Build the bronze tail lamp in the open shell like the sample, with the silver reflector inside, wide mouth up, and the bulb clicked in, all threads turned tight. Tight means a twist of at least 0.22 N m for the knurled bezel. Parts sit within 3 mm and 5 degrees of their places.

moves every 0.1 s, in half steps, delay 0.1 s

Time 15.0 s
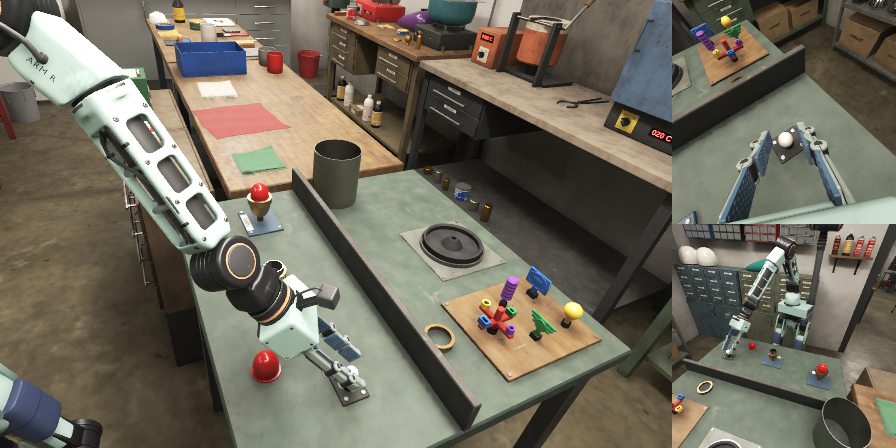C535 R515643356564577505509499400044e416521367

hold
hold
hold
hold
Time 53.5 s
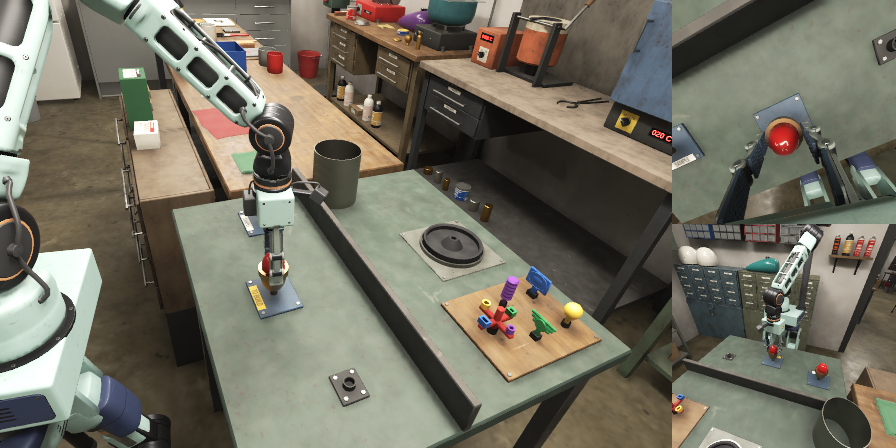C535 R479636407499600500526500403058e412509401

hold
hold
R500500500500500500500
R500500500500496500500
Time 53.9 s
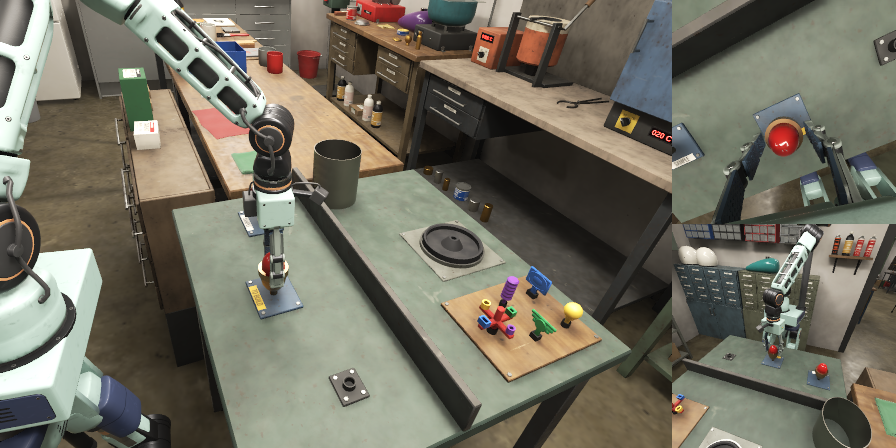C535 R479636407499600500526500404069e412509401

R500500502500468500500
R500500500500436500500
R500498498500412498500
R500498500500396498500
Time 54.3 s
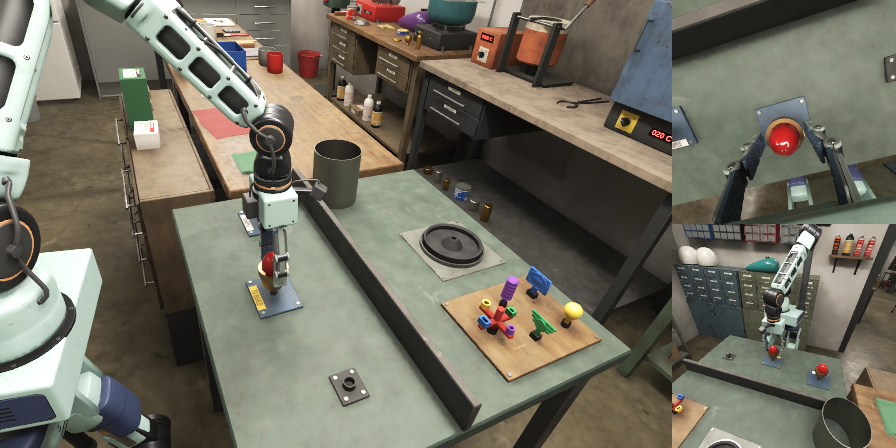C535 R479636407499600500549500413069e413508398

R500500500500392500500
R500500500500390500500
R500500500500390500500
R500498500500388500500
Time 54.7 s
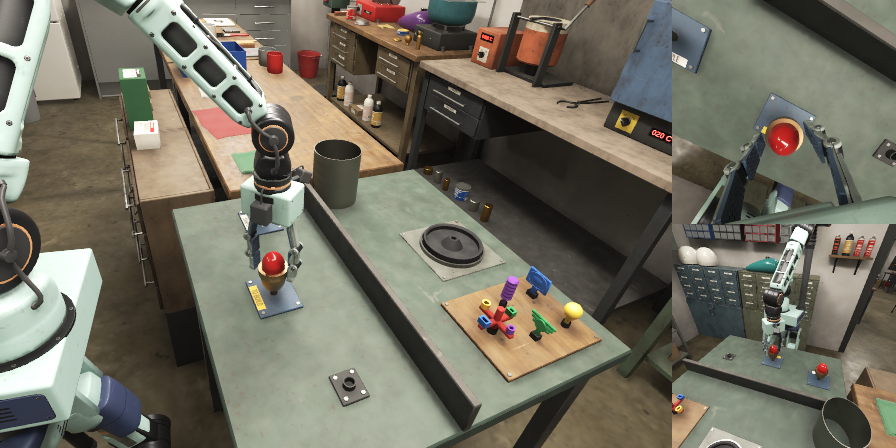C535 R479636407499600500596501473069e418505391

R500500500502388500500
R500500500502390498500
R500500500500390498500
R500498500500390500500
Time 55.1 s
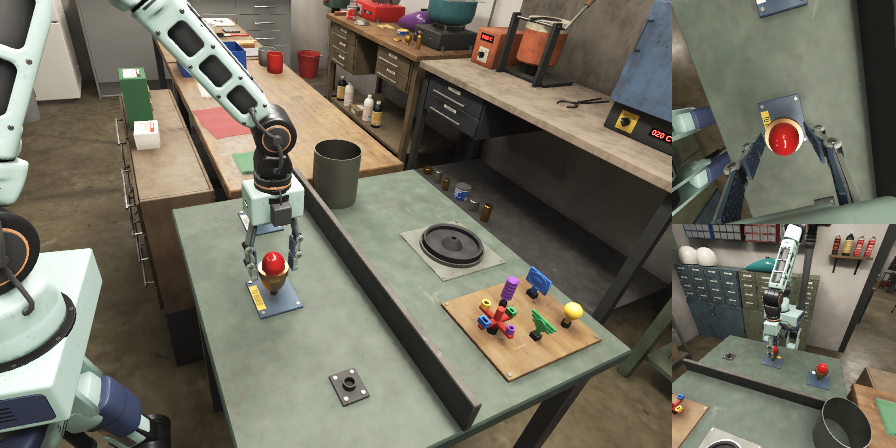C535 R479636407499600500584501554069e422502385

R502500500500390500500e515496484
R500500500500390500500
R498500500500390500500
R500500500500390498500
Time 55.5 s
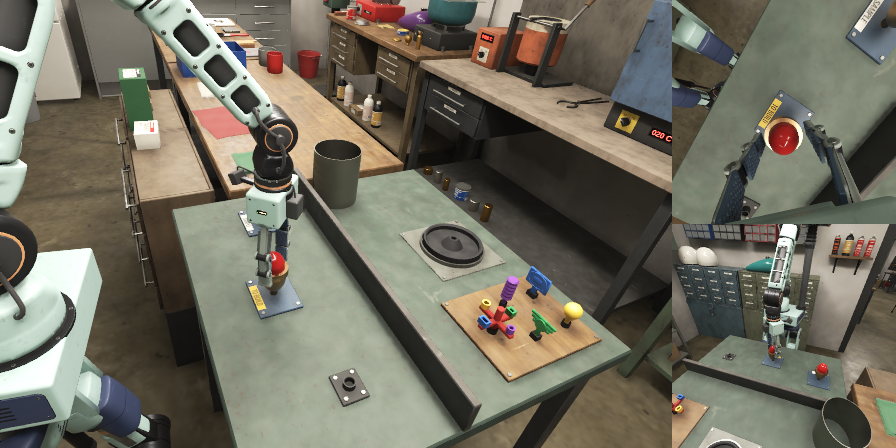C535 R479636407499600500517500598069e425501380

R500500500500390498500
R500500500500390500500
R502500500500388500500
R502500500500390500500
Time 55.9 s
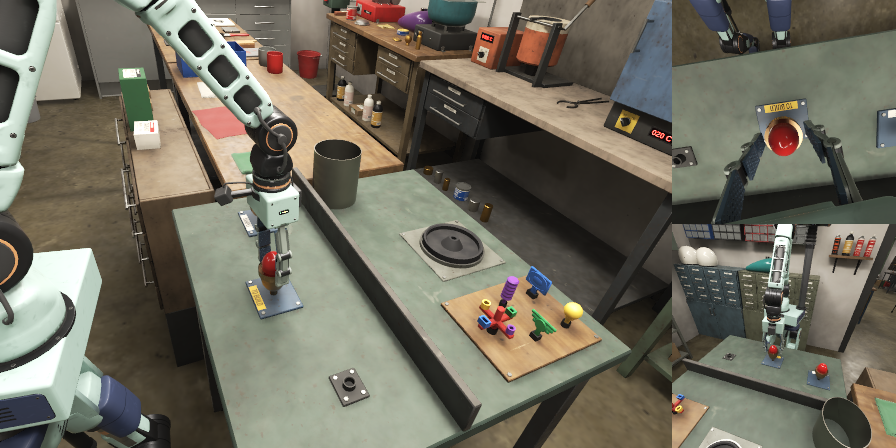C535 R479636407500600500439500579069e429501376

R500500500500392500500
R498500500500390500500
R500500498500388500500
R500500498500388500500
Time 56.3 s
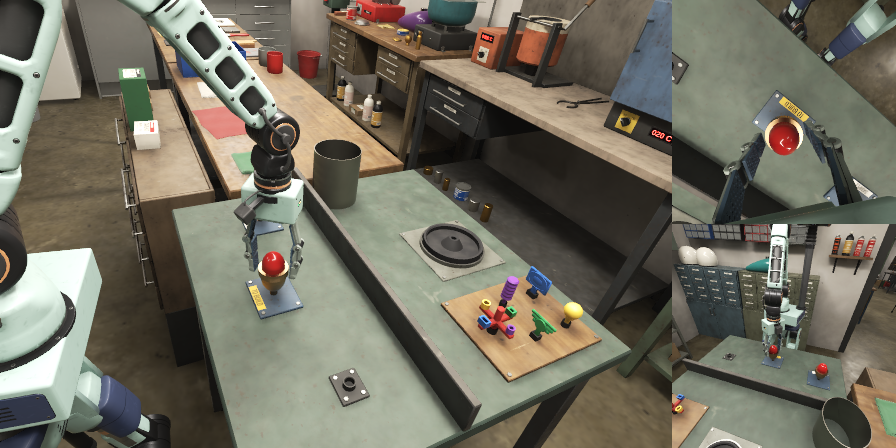C535 R479636407499600500400499509069e432501371

R500500500500392500500
R500500500500390500500
R500500500500390500500e510502485
R498500500502390500500
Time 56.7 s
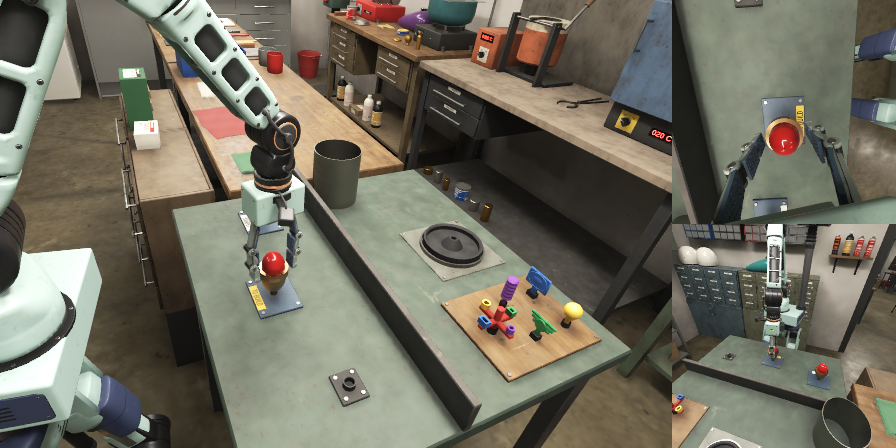C535 R479636407499600500427499432069e435501367

R498500500502390500500
R500502498500392498500
R500502500500400498500
R500500500500412500500
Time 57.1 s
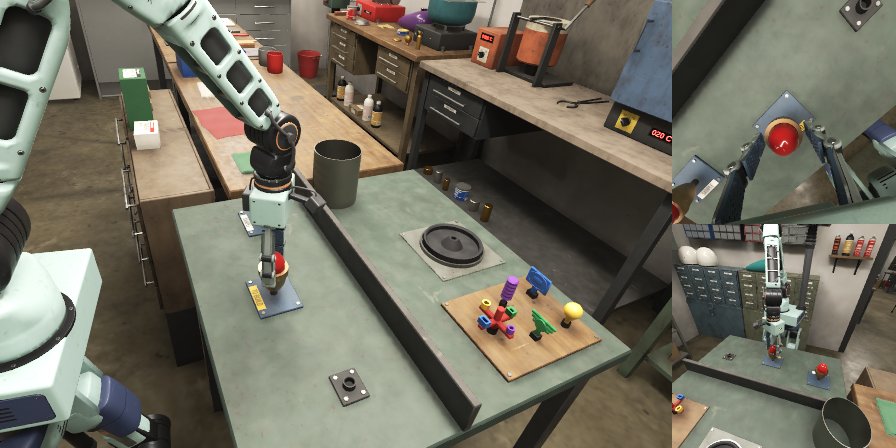C535 R479636407499600500500500400069e438501363

R500498500500440500500
R502500500500470500500
R500500500500488500500
hold
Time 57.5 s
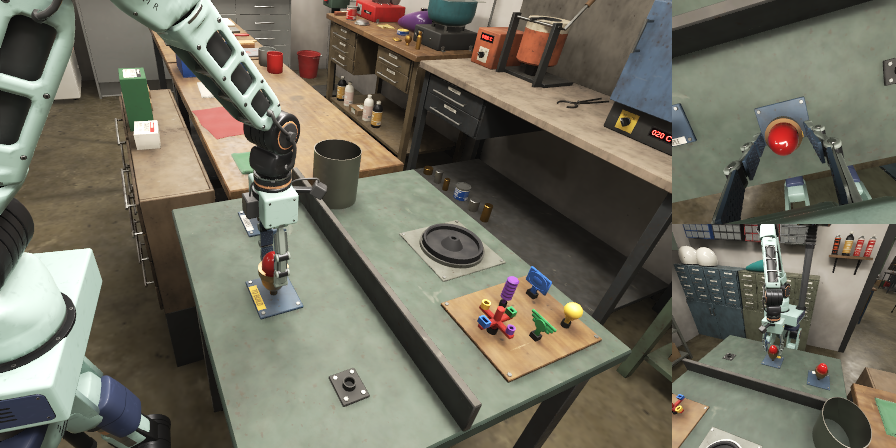C535 R479636407499600500546500411069e440502360

hold
R500502500500502500484
hold
R500500500
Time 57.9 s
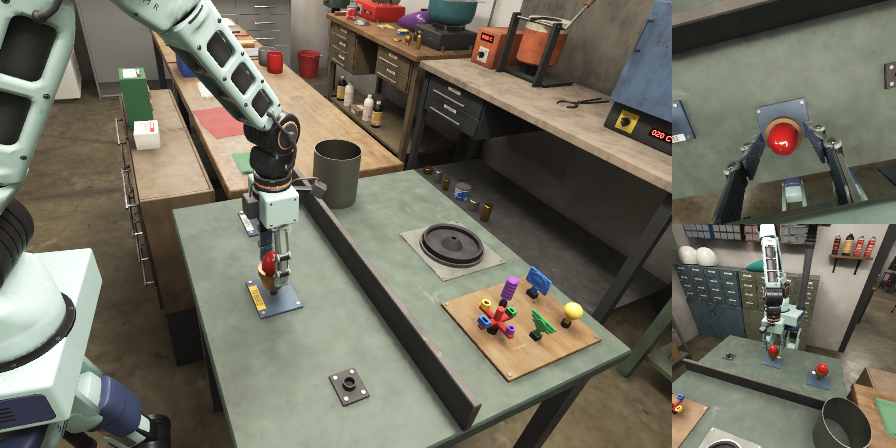C535 R479636407499600500547500412068e441502360

hold
hold
hold
R500500500500506500494
R500500500500538500500
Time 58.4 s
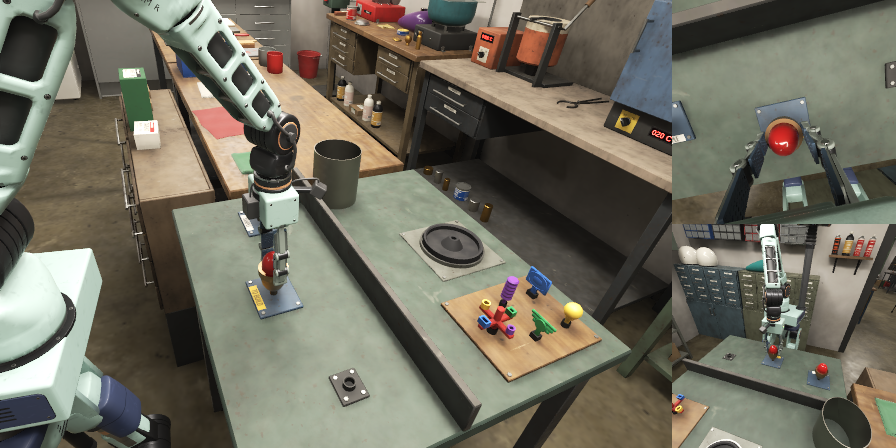C535 R479636407499600500547500412057e441502360

R500500500500576500500
R500500500500600500500
R500500500500608500500
R500500500500610500500
